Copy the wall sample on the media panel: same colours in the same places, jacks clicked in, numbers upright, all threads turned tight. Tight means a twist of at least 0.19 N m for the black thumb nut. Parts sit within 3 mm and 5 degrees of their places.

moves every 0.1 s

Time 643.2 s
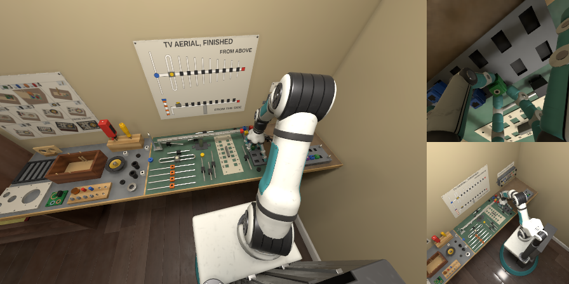C550 R563681387500600500401500486027t500480647i612464629m513518647r487518647l389464631e549546316

Rt500508496m495493496r505493496l498499498
Rt500524484i497501503m487482486r513482486l501500501
Rt500536471i494502505m481474476r518475477l504501503
R500498499i494502505m483475478r516476480l507502505
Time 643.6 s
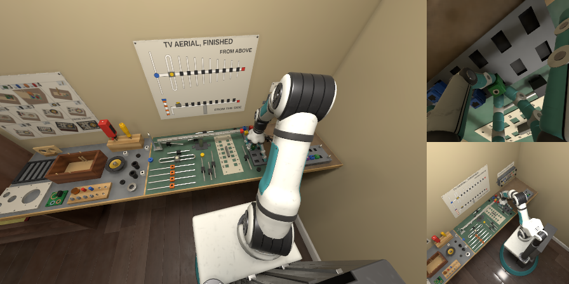C550 R563681387500600500401500486019t500481646i610464632m507515645r492515645l391465633e549546316

R500490499t500537469i494502505m486472477r514473478l507502505
R501480499t500537469i494502505m487471477r514472477l506502505
R505468499500501500500t500537468i494502505m487470476r514471476l506502504
R512461499500504500500i494502504l506502504
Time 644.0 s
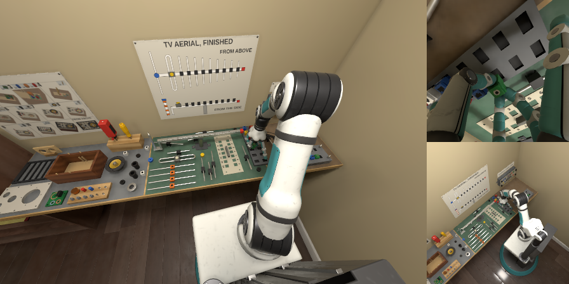C550 R563673387500600500401500486019t500482645i603467638m507516645r493515645l398467638e548543312

R530470498500513500500r513470477
R547485498500522500500m488469476l506502503
R555496498500526501500i496501503l506502503
R556499497500527500500i494502503m489469476r512470477l506502503
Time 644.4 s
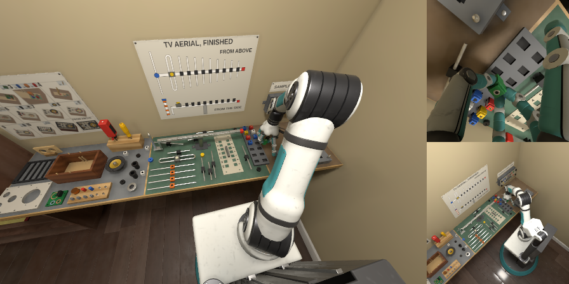C550 R578665387500600500400500509019t500482645i599468640m507515645r492515645l404469642e554543309

R557500496500526500500i496501503l505502503
R556499497500526500500i499500500m489469476r511470477
R556499497500526499500i499500500m490468476
R556499497500525499500i504499498r510469477
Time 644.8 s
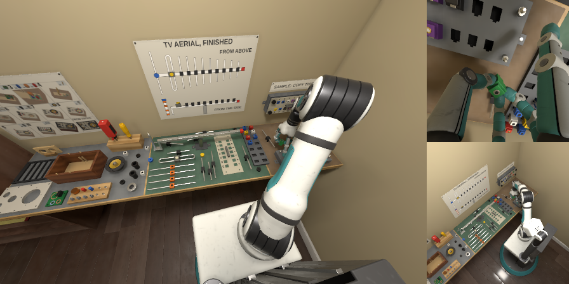C550 R605665386499600500414499552019t500481645i594469644m507515645r492515645l410471645e564547311

R555499496500525499500
R555499497500526499500
R555499497500526499500m491468477r509469478
R556499497500526500500
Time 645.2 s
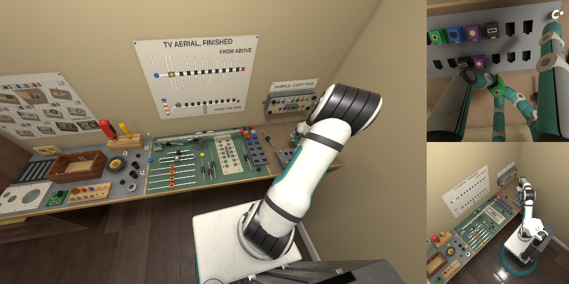C550 R629665385500600500440500580019t500481645i598468642m507515645r492515645l411471645e575553314

R556499496500525500500
R554500497500525499500m493468477r508469478
R549502497500523499500
R541506497500520499500
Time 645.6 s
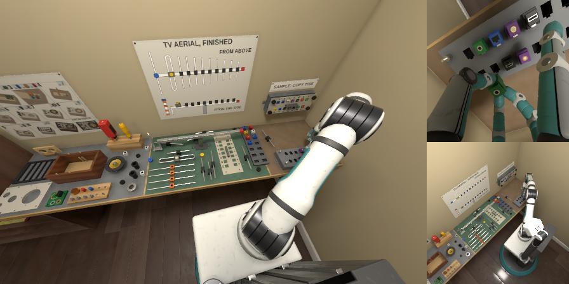C550 R653665384499600500474500597019t500481645i598468641m507515645r492515645l411471645e587564317

R524511498501512499500
R508514499t500538467m494468478r507469479
R500509499
hold
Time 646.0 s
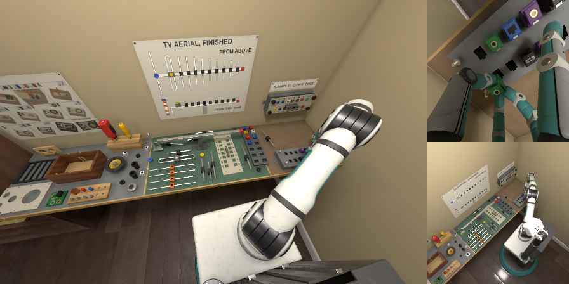C550 R659671383500600500485500599019t500481645i598468641m508515645r492515645l411471645e591569318

Rm495468478r506469479
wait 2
Rm496467479r505469480
hold
R498498499
Rm497467479r503469480
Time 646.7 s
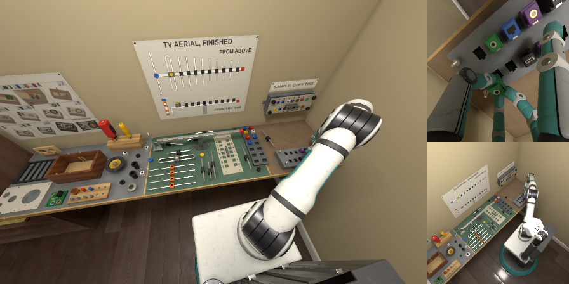C550 R659671384500600500484500599019t500481645i598468641m508515645r492515645l411471645e591569318

hold
hold
R499504499498500500500
R499508499497501500500t500538466m498467479r502469480
R499509499
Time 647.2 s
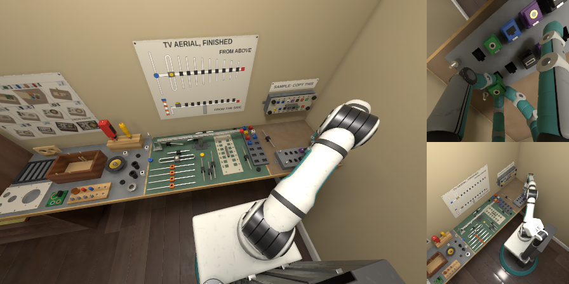C550 R659673384500600498485502599019t500481645i598468641m508515645r491515645l411471645e591571319

R499506499
R499508498m499467480r501469481
R499512498
R499515499
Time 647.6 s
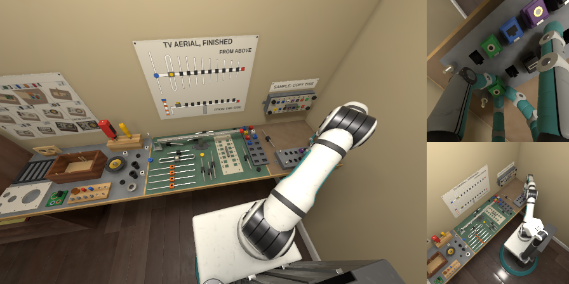C550 R659676384500600498485502599019t500481645i598468641m508514645r491515645l411471645e592572320

R499516498m500467480r500469481
R499513498
Rt500538469m482472475r518473475
hold
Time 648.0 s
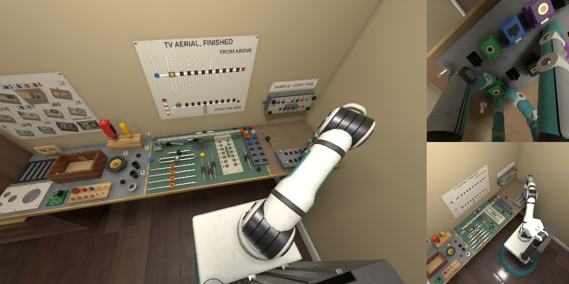C550 R659679384501600498485502599018t500481645i598468641m507515644r493515644l411471645e593574321

hold
R499506499
R499501499t500530479m487478483r513478483
R499500499t500511494i501500500m495492495r505492495
Rt500500499m500500501r500500501
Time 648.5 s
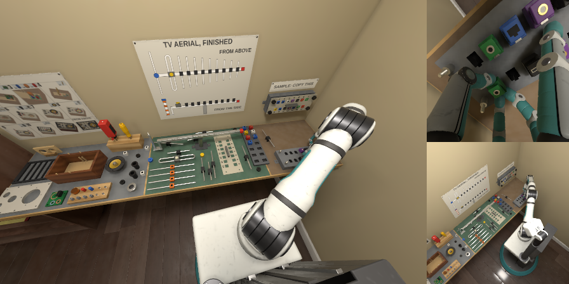C550 R659678384500600498485502599019t500481645i598468641m507515644r493515644l411471645e592573320

R499499498t500499500m501500500r500501500
Rm501500500
R499499498t500500499i499500501m501500499r500500499
R499497498t500499499i500500501m501502499r498501499
R499490499i499500501m502501499r498501499
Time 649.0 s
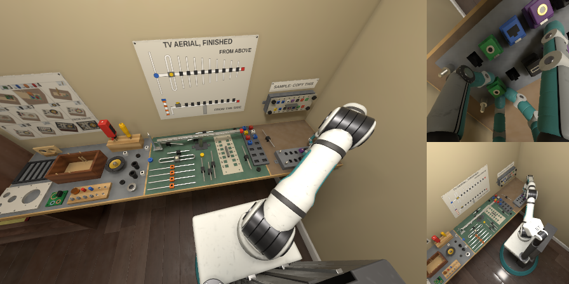C550 R659678383500600498485502599024t500478645i598468641m508518644r492518644l411471645e592573320

R498482499m502501500
R490474500500504500500m501500500
R479472502500510500500t500499501i507498495m503502501r497502501l489496494
R464481505500516500500t500498501i507498495m504502502r496502502l484495490
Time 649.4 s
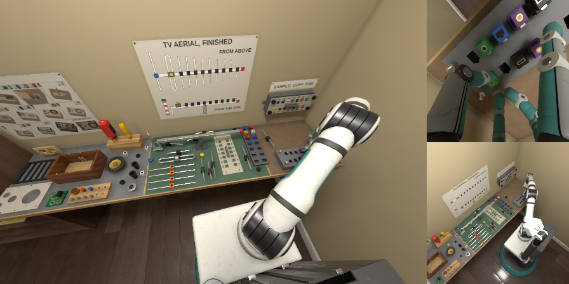C550 R654669384500600498492502600027t500477645i598468641m510518644r490518644l409471645e588567318

R452493506500521500500t500498501i511496491m505503502r496503502l484495489
R447499507500524500500t500498501i506498495r497502502l487495490
R447499507500524500500r498501501l491497492
R448499507501524500500i504499497l494498495
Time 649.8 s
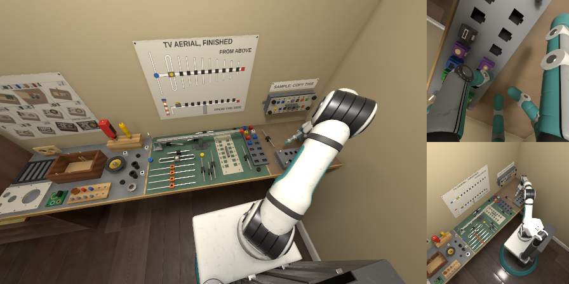C550 R633667387500600498526502597034t500475646i605466636m514521646r486521646l391464632e578558317

R448499507501524500500m501500501
R447499506500524500500l498499498
R447500506500524500500i504499497
R448502507501525500500i504499497
